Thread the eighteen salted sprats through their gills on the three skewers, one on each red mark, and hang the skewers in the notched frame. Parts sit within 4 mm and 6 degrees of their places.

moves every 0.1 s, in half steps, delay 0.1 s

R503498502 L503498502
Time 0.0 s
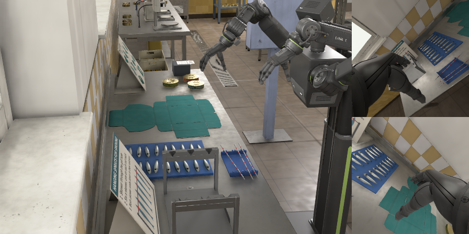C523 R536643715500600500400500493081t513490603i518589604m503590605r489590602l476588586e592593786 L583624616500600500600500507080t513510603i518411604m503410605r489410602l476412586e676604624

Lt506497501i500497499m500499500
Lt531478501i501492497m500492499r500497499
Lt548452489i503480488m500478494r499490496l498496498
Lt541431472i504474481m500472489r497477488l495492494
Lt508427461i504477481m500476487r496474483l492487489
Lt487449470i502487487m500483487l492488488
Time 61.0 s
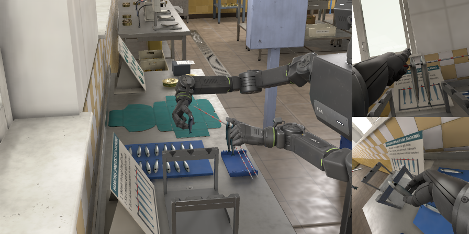C523 R508671632554540426416527453013t512526605i520552605m505552605r492535547l482535543e575654698 L537654562426554540567567534000t546416565i519461547m504463544r490465539l476462544e616639483

R494442484423512502500
R499450477432512504500
R508462467447510502500
R517474461464508502500
R522486462
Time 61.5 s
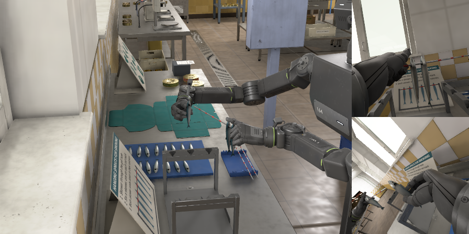C523 R506660627549503413413503451013t512526605i520552605m505552605r492535547l482535543e578664693 L537654562426554540567567534000t546416565i519461547m504463544r490465539l476462544e616639483

R519492469t500512496r499501500
R513496482
hold
hold
hold
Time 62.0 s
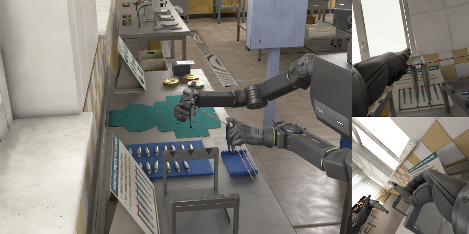C523 R509658623547498412412500453013t511526604i520552605m505552605r491536547l482535543e581668692 L537654561426554540567567534000t546416565i519461547m504463544r490465539l476462544e616639483

R506500495
R507500490
R509500487
R510500485
R516498477
R522498464
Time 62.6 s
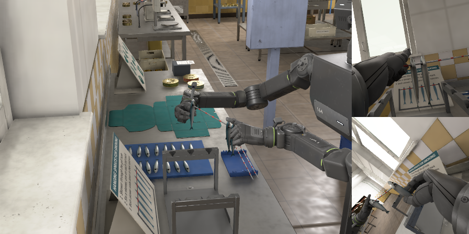C523 R509659621547498412412500453013t511526604i520552605m505552605r491536547l482535543e581668692 L537654561426554540567567534000t546416565i519461547m504463544r490465539l476462544e616639483

R537496440502500497500
R551494416503498495500t502512497
R563494395503498492500
R571496384504498491500
R574494376505500489500
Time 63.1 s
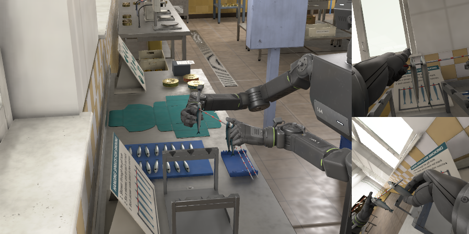C523 R516658609548498412412503452013t512526605i520551605m505552605r491536547l482535543e583670691 L537654562426554540567567534000t546416565i519461547m504463544r490465539l476462544e616639483

R575494379504500491500e484498489
R567494390503500492500
R557496411502500494500
R542498437
R529498459
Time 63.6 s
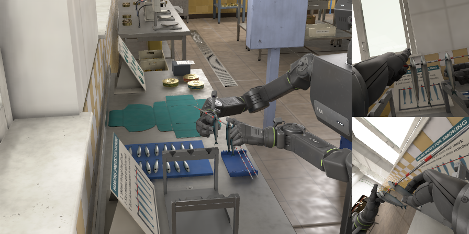C523 R530658586548497412413510452013t512526605i520551605m505552605r491536547l482535543e580671689 L537654561426554540567567534000t546416565i519461547m504463544r490465539l476462544e616640483

hold
hold
hold
hold
Rt502510497i500495498m500496498
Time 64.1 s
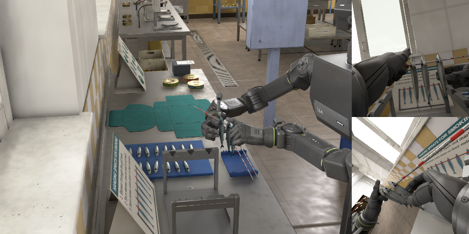C523 R533658581548497412413511452013t512526605i520551605m505552605r491536547l482535543e579671688 L537654561426554540567567534000t546416565i519461547m504463544r490465539l476462544e616640483

R501500498t501503499i500498499m500499499
Rt500499500i500501500m500501500
Rt500499500i499501500m500501500
Rt500499500i499502500m500502500
Rt500498500i500502500m500503500
Rt500494500i500506500m500506500r500499501l500500501
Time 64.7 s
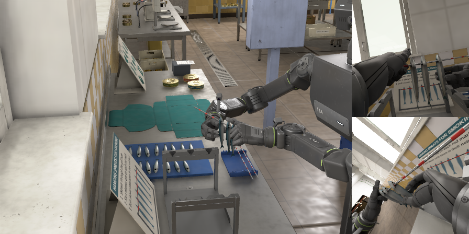C523 R533658581548497412413511452017t512524605i519553605m506554605r491536547l482535543e579671688 L537654561426554540567567534000t546416565i519461547m504463544r490465539l476462544e616640483

Ri500506500r500500503l500499503
Rt501496500r500499503
Rt501499500r501497504l501499504
Rr501498503l500500503
R503498502i501500500r500499503
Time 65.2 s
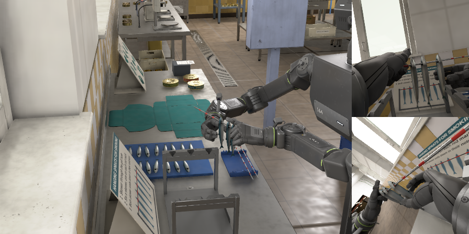C523 R533658581548497412413511452029t512518605i519560605m506560605r492534551l482534546e579671688 L537654561426554540567567534000t546416565i519461547m504463544r490465539l476462544e616640483

R500500507l500500501
R492500521r500501503l501499502
R481502541r500500501
R465502571r500500501
R447504600
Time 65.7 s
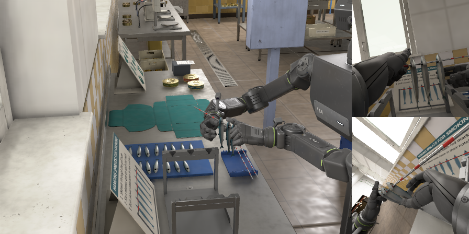C523 R531658583548497412413511452029t512518605i520560605m506560605r492534555l482533550e580671689 L537654561426554540567567534000t546416565i519461547m504463544r490465539l476462544e616640483

R436506623500500500500
R429508636
R429508643502500501500e501478523
R433512641508500503500
R449522633521504508500
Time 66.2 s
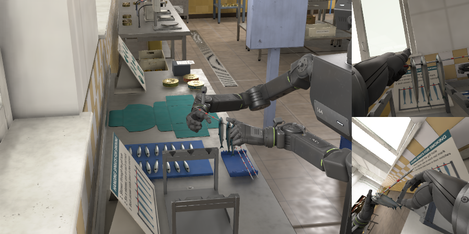C523 R519660607548497412413511452029t512518605i520560605m506560605r492533555l482533550e583669693 L537654561426554540567567534000t546416565i519461547m504463544r490465539l476462544e616640483

R465534620537506514500
R484546611553510518500
R495554601566510521500
R501558596572512523500
R505560591573512524500
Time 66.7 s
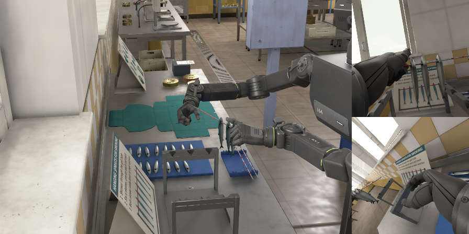C523 R511668631543524413410515460029t512518605i520560605m506560605r492533555l482533550e585660702 L537654562426554540567567534000t546416565i519461547m504463544r490465539l476462544e616640483

R506562589575512525500
R507562588575512525500
R507564588575512525500
R508564586575512525500
R508564586575512525500
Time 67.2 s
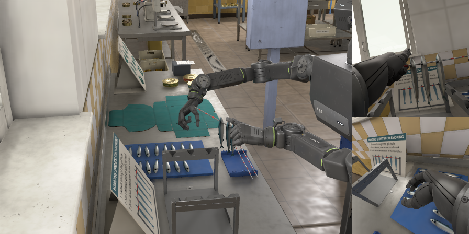C523 R511684651526574437404515478029t513518605i520560605m506560605r492533555l482533550e592642714 L537654562426554540567567534000t546416565i519461547m504463544r490465539l476462544e616640483

R508564586575512525500
R508566583575512525500
R507568581573512524500
R507570571563510522500
R506572558551508518500
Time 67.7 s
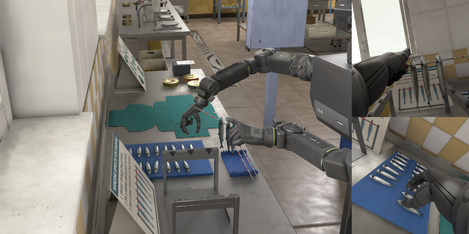C523 R511697668509597476401507491029t513518605i520560605m506560605r492533555l482533550e594635717 L537654562426554540567567534000t546416565i519461547m504463544r490465539l476462544e616640483

R504564537535506512500
R503552519
R503532507
hold
R504504501502500501500
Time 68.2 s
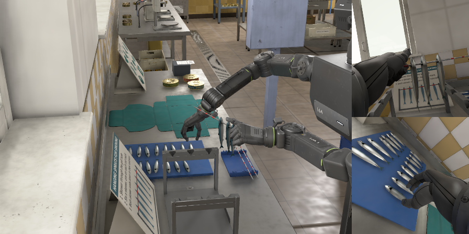C523 R511709677501600499400501496029t513518605i520560605m506560605r492533555l482533550e594639716 L537654562426554540567567534000t546416565i519461547m504463544r490465539l476462544e616640483

hold
hold
hold
R501512498t500503500i500498500m500498501
R498526499502502501500t500506499i499498500m500499500
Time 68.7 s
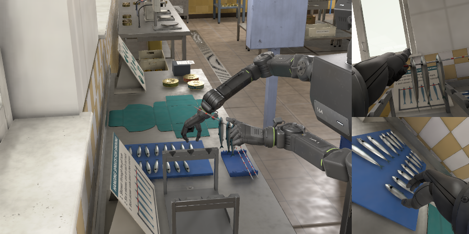C523 R511710677500600500400500496029t513518605i520560605m506560605r492533555l482533550e595639716 L537654562426554540567567534000t546416565i519461547m504463544r490465539l476462544e616640483

R497540500t500502500i500498500m500499500
R497544500i500499500m500499500
R500538500
R503526500
R503514500
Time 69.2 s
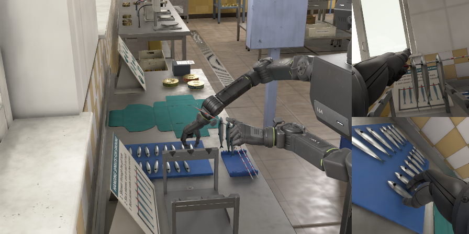C523 R510718677500600501400500497024t512521605i520558605m506558605r492533555l482533550e594645714 L537654562426554540567567534000t546416565i519461547m504463544r490465539l476462544e616640483

hold
hold
hold
hold
Rt500506500i500495500m500495500
hold
